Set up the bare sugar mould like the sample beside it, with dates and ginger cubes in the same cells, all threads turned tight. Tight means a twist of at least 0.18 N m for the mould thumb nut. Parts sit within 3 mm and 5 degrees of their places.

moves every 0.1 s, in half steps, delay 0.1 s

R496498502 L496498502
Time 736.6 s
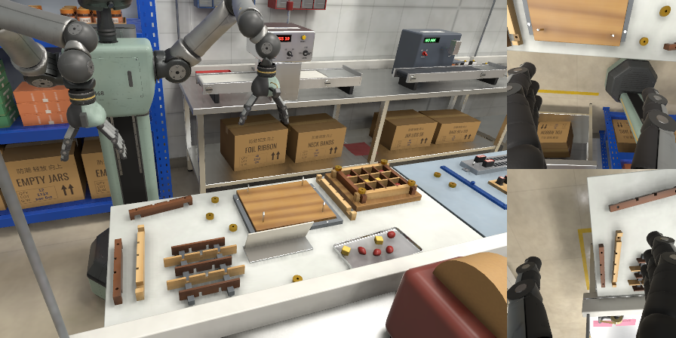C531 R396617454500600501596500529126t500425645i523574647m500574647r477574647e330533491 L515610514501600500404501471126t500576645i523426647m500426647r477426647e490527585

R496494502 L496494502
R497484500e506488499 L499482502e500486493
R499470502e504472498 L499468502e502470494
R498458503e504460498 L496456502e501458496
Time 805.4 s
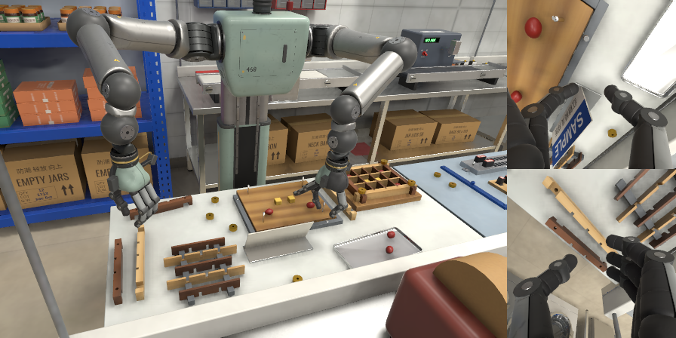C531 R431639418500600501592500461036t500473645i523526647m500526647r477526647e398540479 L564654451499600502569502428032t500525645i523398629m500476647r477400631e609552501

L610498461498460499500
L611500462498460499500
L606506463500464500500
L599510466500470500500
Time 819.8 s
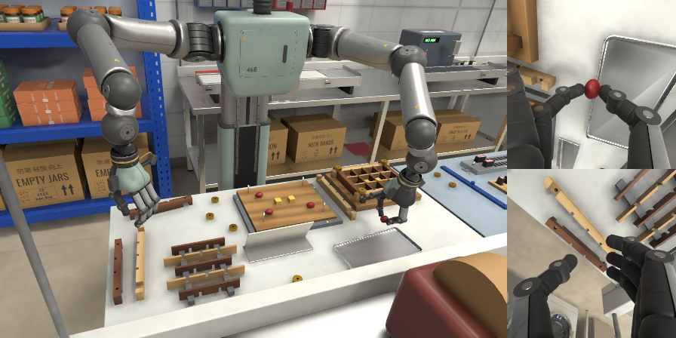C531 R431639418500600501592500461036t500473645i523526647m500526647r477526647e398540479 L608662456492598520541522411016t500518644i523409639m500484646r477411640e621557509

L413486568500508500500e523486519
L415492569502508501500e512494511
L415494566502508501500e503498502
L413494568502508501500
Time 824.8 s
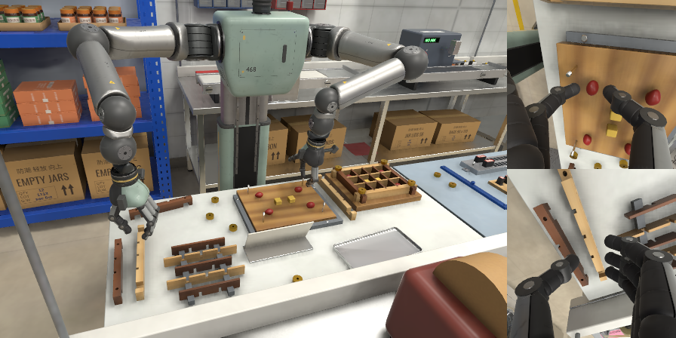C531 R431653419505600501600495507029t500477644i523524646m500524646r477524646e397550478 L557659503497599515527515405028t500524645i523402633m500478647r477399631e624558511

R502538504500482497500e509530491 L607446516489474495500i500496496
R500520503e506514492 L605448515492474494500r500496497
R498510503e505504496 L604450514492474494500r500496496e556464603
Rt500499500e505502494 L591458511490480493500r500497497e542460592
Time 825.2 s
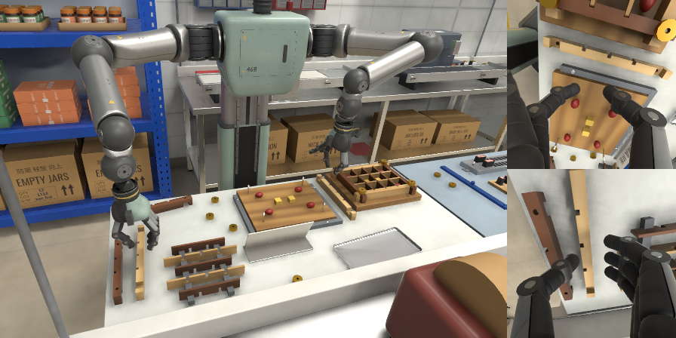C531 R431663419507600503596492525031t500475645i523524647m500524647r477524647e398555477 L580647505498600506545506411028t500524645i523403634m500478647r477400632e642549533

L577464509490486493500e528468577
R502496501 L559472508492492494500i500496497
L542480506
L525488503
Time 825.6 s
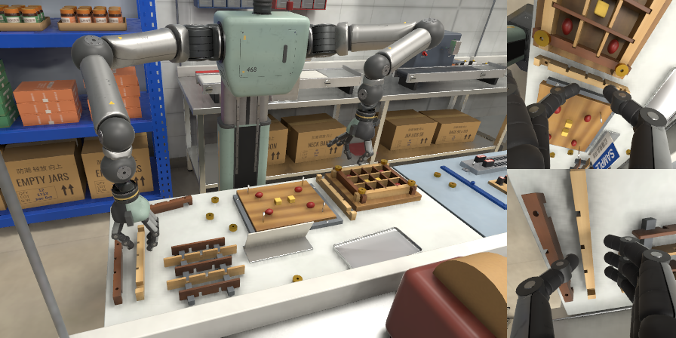C531 R431663419508600503597492525031t500475645i523524647m500524647r477524647e398556477 L597639506501600498555498416028t500524645i523403634m500478647r477397629e650543551

L512494501i500496496
L502498501
Li500496497
Li500498498
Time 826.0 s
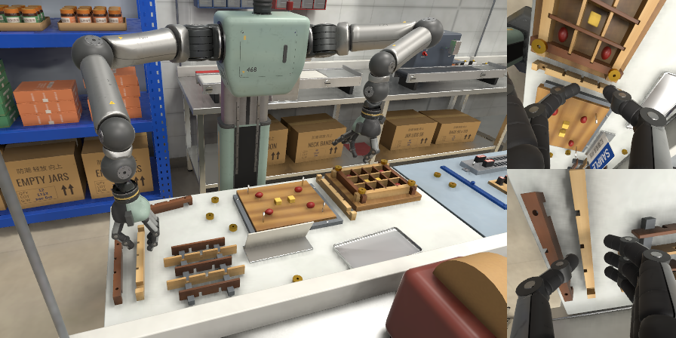C531 R431663419508600503597492525032t500475645i523524647m500524647r477524647e398556477 L601638506502600498555498417028t500524645i523401632m500478647r477397629e651543555

Li500496497
R500500503 Li500498498
R496514502 Li500499499
R493528503
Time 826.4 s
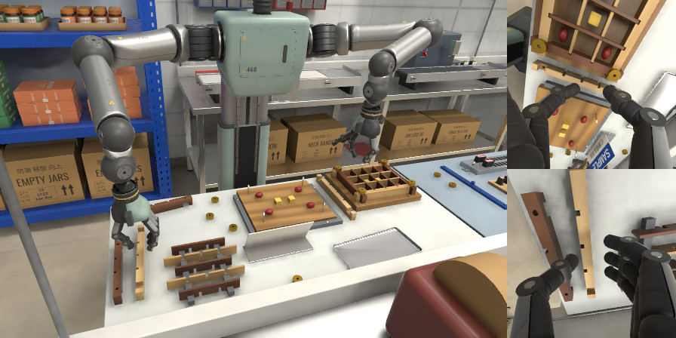C531 R431663419508600503597492525032t500475645i523524647m500524647r477524647e398556477 L601638506502600498555497416028t500524645i523397629m500478647r477397629e651543554

R493540503 Li500498498
R496542502
R499534502
R500524503
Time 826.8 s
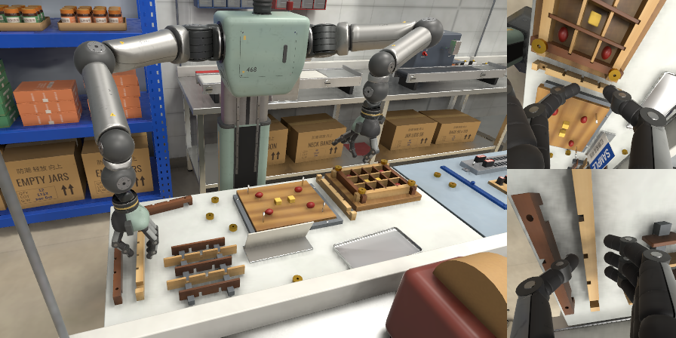C531 R430671419507600503597492525032t500475645i523524647m500524647r477524647e400559475 L600638506502600498555497417028t500524645i523399631m500478647r477397629e651543554

R500512503
hold
hold
Rt500502500i500497500m500497500r500497500
Rt500506500i500494500m500494500r500494500
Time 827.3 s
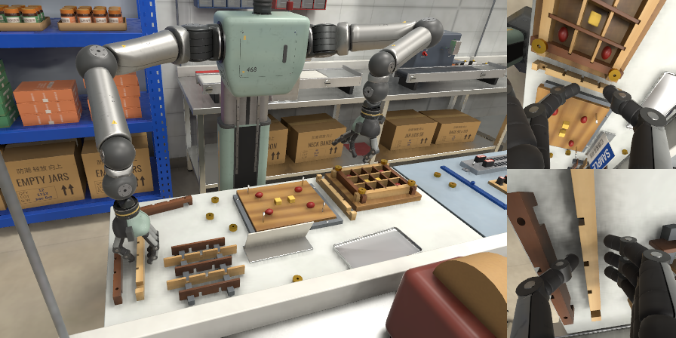C531 R430675419508600503597492525032t500475645i523524647m500524647r477524647e401561475 L600638506502600498555497416028t500524645i523399631m500478647r477397629e651543554

Rt500509500i500491500m500491500r500491500
Rt500511500i500494500m500494500r500494500
Rt500506500i500494500m500494500r500494500
Rt500506500i500495500m500495500r500495500
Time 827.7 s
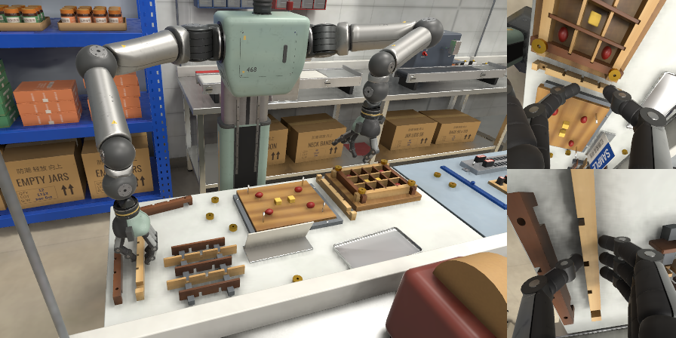C531 R430675419508600503597492525017t500482645i523516647m500516647r477516647e401561475 L600638506502600498555497417028t500524645i523399631m500478647r477397629e651543554

Rt500507497i500495498m500495498r500495498
Rt500515493i500492496m500492496r500492496
Rt500519490i500490495m500490495r500490495
Rt500518491i500491496m500491496r500491496
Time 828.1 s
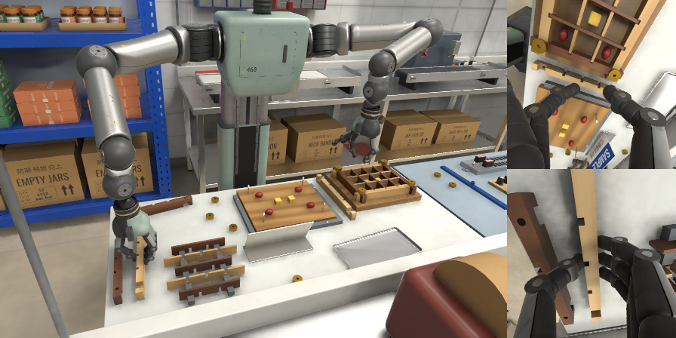C531 R430675419508600503597492525013t500484645i523514647m500514647r477514647e401561475 L600638506502600498555497417028t500524645i523399631m500478647r477397629e651543554

R500498503t500519490i500490496m500490496r500490496
hold
Ri500489496m500489496
R500494503t500519491
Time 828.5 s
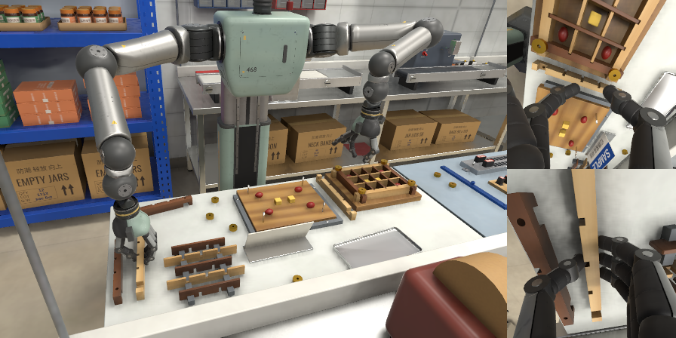C531 R430675419508600503597492525012t500485644i523514646m500514646r477514646e401561475 L600638506502600498555497416028t500524645i523399631m500478647r477397629e651543554

R500476503
R505456506
R522442521500496500500
R539440538499490502500
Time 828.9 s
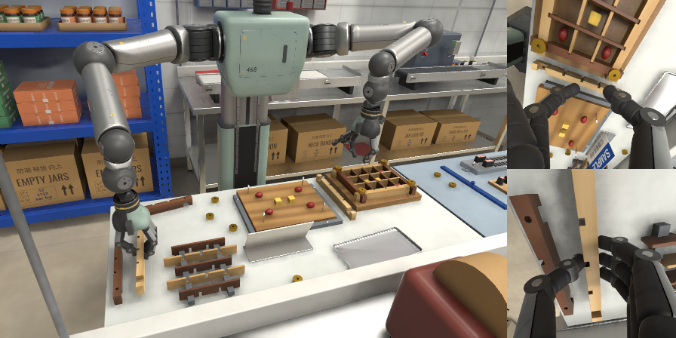C531 R431669420508600503596492525012t500485644i523514646m500514646r477514646e399559476 L600638506502600498555497416028t500524645i523399631m500478647r477397629e651543554

R558448552499478502500e491476509
R570462563500468500500e499478502
R575476570502462501500
R579484572502456501500
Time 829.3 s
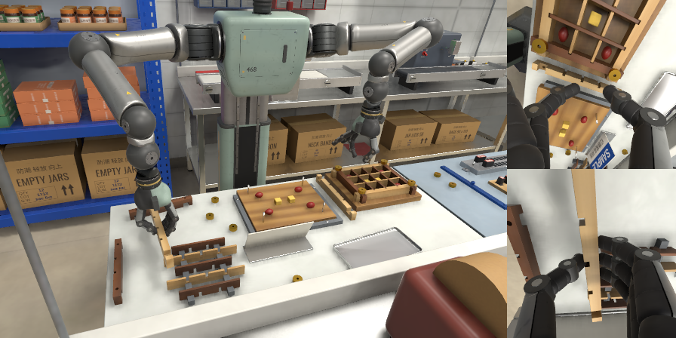C531 R444659431506600503590493543012t500485644i523514646m500514646r477514646e396554479 L600638506502600498555497417028t500524645i523399631m500478647r477397629e651543554

R579488572501454498500
R579492572501456498500
R579492572500456500500e540488469
R576492572500456500500
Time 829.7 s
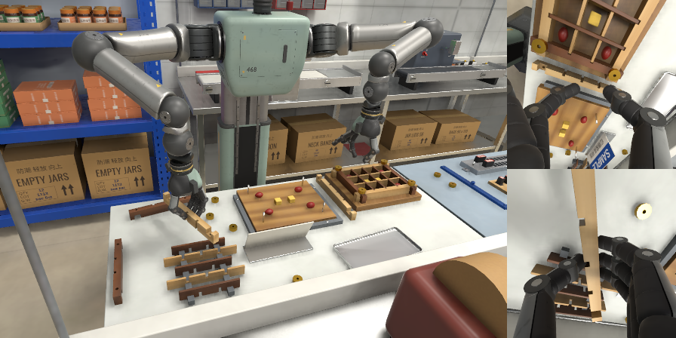C531 R462657447505600506570493571012t500485644i523514646m500514646r477514646e400553476 L600638506502600498555497417028t500524645i523399631m500478647r477397629e651543554

R577492571500456500500
R577492571500456500500
R579492572503456500500
R578492574503456500500e583494461
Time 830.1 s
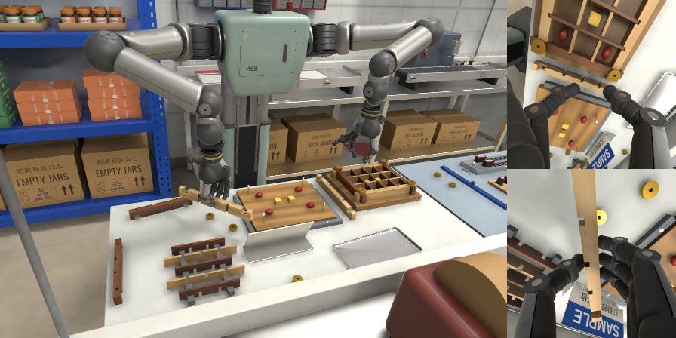C531 R479656462502600507543493590012t500485644i523514646m500514646r477514646e411551468 L601638506502600498555497417028t500524645i523399631m500478647r477397629e651543554

R578492574500456500500e594490462
R577490571500456500500
R577490571501456498500
R578492574501456498500
